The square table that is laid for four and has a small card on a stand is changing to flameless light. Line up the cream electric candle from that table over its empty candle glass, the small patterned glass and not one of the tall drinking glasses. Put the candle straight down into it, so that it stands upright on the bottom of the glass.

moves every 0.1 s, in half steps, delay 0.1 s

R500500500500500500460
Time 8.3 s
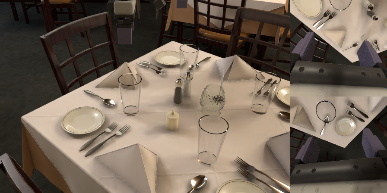C535 R489583448500600500498500400094e438512388 L537582524500600500497500400094e524542604

R509512497500500500460
R521530494500498500460
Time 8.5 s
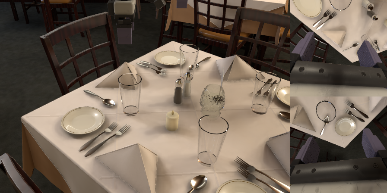C535 R489583448500600500498500400094e438512388 L537582524500600500497500400094e524542604

R536552493500496500500
R549568487500494500460
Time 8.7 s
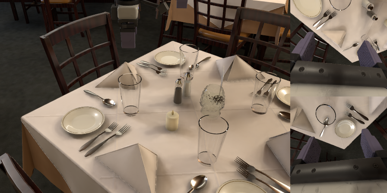C535 R492587447500600500499500400084e437519389 L537582524500600500497500400094e524542604

R556574485500494500460
R558576483500494500460
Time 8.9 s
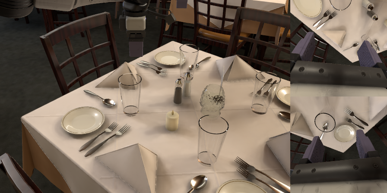C535 R498595445500600500501500400066e437531391 L537582524500600500497500400094e524542604

R560578484498494499460
R560578484498492499467
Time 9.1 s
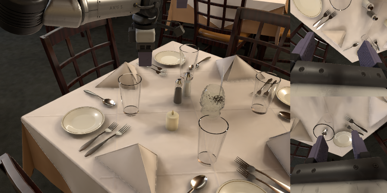C535 R504604444500600500503500400048e438542395 L537582524500600500497500400094e524542604

R560578484501492498500
R560578484501494498500
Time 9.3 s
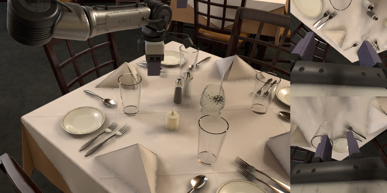C535 R511612442499600500506500400030e441550399 L537582524500600500497500400094e524542604

R556578483498494499500
R553578486498494499500
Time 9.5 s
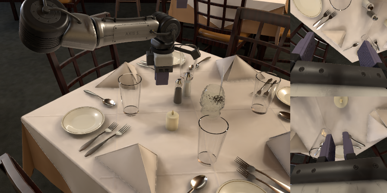C535 R517621440500600500508501400020e444557403 L537582524500600500497500400094e524542604

R544574487499494497500
R533566490501494498500
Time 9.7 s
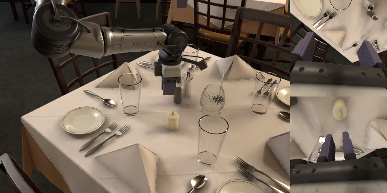C535 R523629439499600500511500401020e448563408 L537582524500600500497500400094e524542604

R520554492500494500500
R512540496498496499500
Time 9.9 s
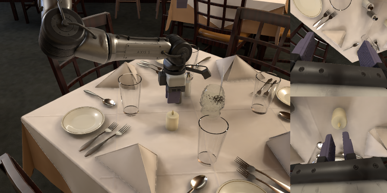C535 R526636438499600501513501401020e451566411 L537582524500600500497500400094e524542604

R505524497
hold
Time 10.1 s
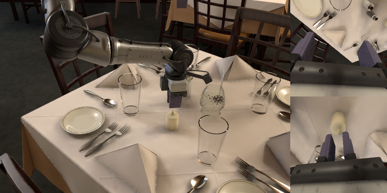C535 R527640438499600500515500401020e453568414 L537582524500600500497500400094e524542604

hold
R500502500
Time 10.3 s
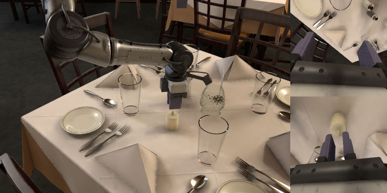C535 R527641438500600500515500401020e453569414 L537582524500600500497500400094e524542604

R500516500
R497528501500498500500
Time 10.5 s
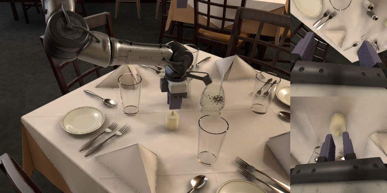C535 R527641438500600500514500401020e453569414 L537582524500600500497500400094e524542604

R497532501
R500530500501500498496
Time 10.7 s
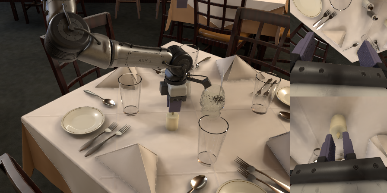C535 R526645438500600500515500401020e453570415 L537582524500600500497500400094e524542604

R501524498
R500518500500500500500
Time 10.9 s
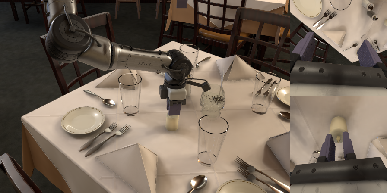C535 R527648438500600500515500401020e453571416 L537582524500600500497500400094e524542604

R500510500
R500504500500500500496
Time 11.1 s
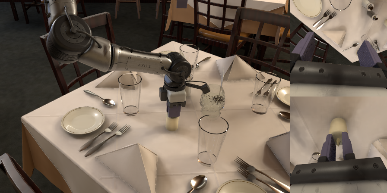C535 R527650438500600500515500401016e453572417 L537582524500600500497500400094e524542604

hold
R500500500500500500497
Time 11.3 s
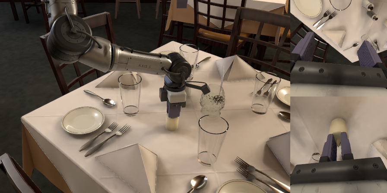C535 R527650438500600500515500401013e454572418 L537582524500600500497500400094e524542604

hold
R500498500500500500497
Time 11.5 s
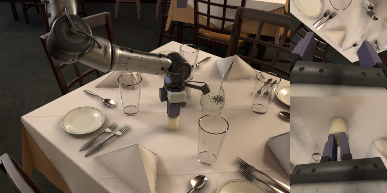C535 R527650438500600500515500401010e453572418 L537582524500600500497500400094e524542604

hold
hold
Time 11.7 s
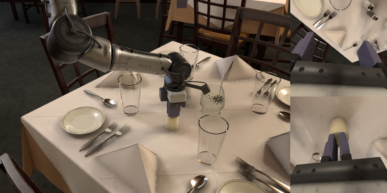C535 R527650438500600500515500401009e454572418 L537582524500600500497500400094e524542604

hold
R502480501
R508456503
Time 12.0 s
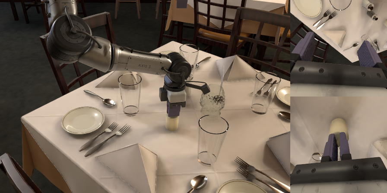C535 R527650438500600500515500401009e453572418 L537582524500600500497500400094e524542604

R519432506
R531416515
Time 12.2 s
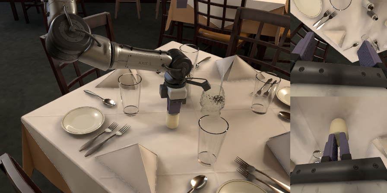C535 R527645438500600500515500401009e453571416 L537582524500600500497500400094e524542604

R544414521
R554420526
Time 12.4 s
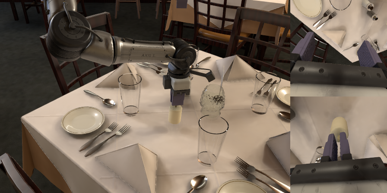C535 R530636440500600500515500401010e455568414 L537582524500600500497500400094e524542604

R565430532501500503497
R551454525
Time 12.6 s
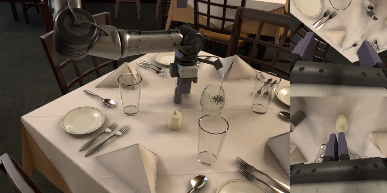C535 R536627442500600500515500401004e460567415 L537582524500600500497500400094e524542604

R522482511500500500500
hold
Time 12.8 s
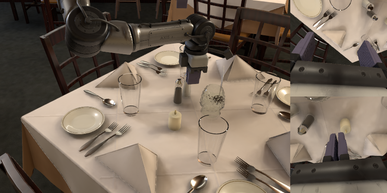C535 R542621446500600500515500401000e466567417 L537581524500600500497500400094e524542604

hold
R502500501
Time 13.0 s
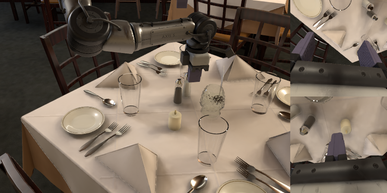C535 R542621446500600500515500401000e466567417 L537582524500600500497500400094e524542604

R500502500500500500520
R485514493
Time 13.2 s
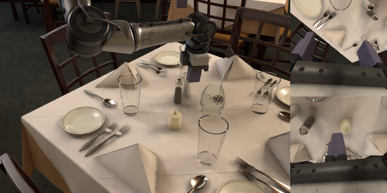C535 R542621446500600500515500401000e466567417 L537582524500600500497500400094e524542604

R470530484
R454544474
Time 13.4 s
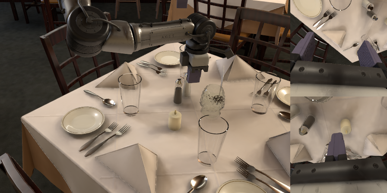C535 R541622445500600500515500401000e465567417 L537582524500600500497500400094e524542604

R446552472
R455554477
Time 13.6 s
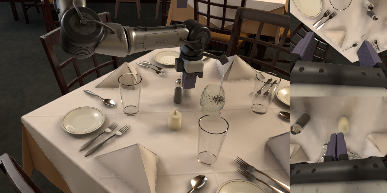C535 R537627442500600500515500401006e461567415 L537582524500600500497500400094e524542604

R470554484
R486546491
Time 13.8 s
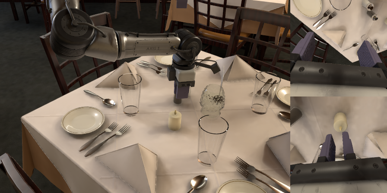C535 R531633440500600500515500401020e456568414 L537582524500600500497500400094e524542604

R495534496
R498520499
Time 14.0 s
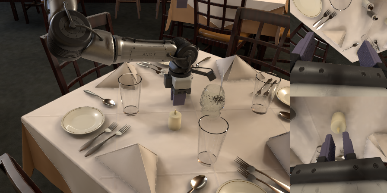C535 R529638438500600500515500401020e455569415 L537582524500600500497500400094e524542604

hold
hold
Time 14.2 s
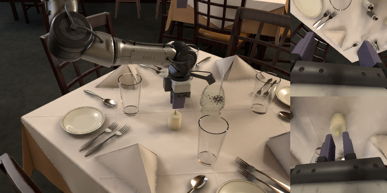C535 R529641438500600500515500401020e455570415 L537582524500600500497500400094e524542604

hold
R499514502
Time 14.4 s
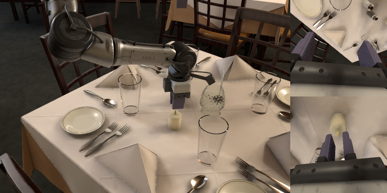C535 R529641438500600500515500401020e455570416 L537582524500600500497500400094e524542604

R497528501
R497532501
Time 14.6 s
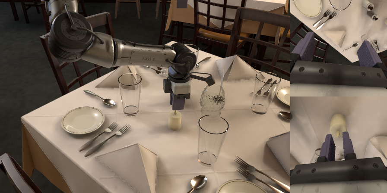C535 R529643438500600500515500401020e455570416 L537582524500600500497500400094e524542604

R499528502498500499496
R502524501
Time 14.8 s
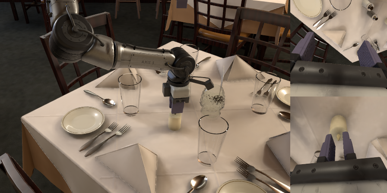C535 R529646439500600500515500401020e455572417 L537582524500600500497500400094e524542604

R500518500
R500510500
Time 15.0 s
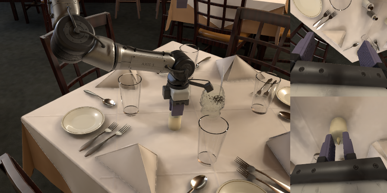C535 R529649439500600499515499401016e455573419 L537582524500600500497500400094e524542604

R500504500500500500496
R500500500
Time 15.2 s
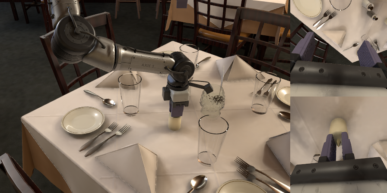C535 R529650439500600499515499401012e456573419 L537582524500600500497500400094e524542604

R500498500500500500497
hold
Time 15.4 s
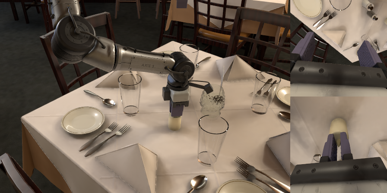C535 R529650439500600499515499401009e456573419 L537582524500600500497500400094e524542604

R500500500500500500497
hold
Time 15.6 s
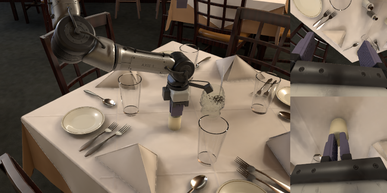C535 R529650439500600499515499401009e456573419 L537582524500600500497500400094e524542604

hold
R502480501
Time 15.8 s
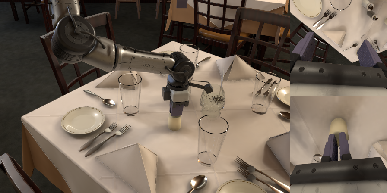C535 R529650439500600499515499401009e456573419 L537582524500600500497500400094e524542604

R506456502
R517434506
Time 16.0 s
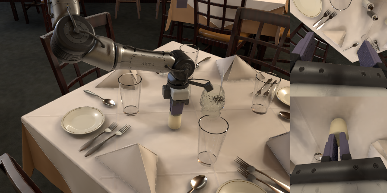C535 R529647439500600499515499401009e455573419 L537582524500600500497500400094e524542604

R528420511
R540414520
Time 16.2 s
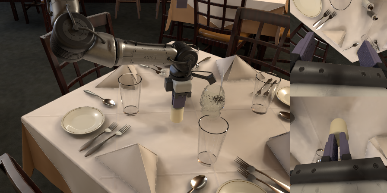C535 R531639440500600499515499401009e456571417 L537582524500600500497500400094e524542604

R551418525502500501500
R559428530
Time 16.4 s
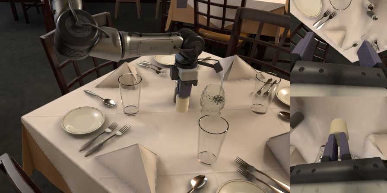C535 R536629442500600499515499401009e459569416 L537582524500600500497500400094e524542604

R566438535
R573450539
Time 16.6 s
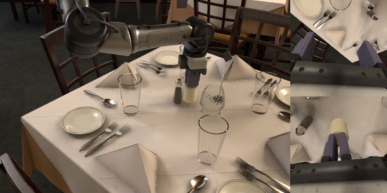C535 R543622446500600500515500401009e464568417 L537582524500600500497500400094e524542604

R578462538
R574478537
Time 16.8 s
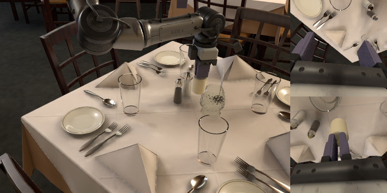C535 R551617450500600500515500401009e472568421 L537582524500600500497500400094e524542604

R563492532
R545506523
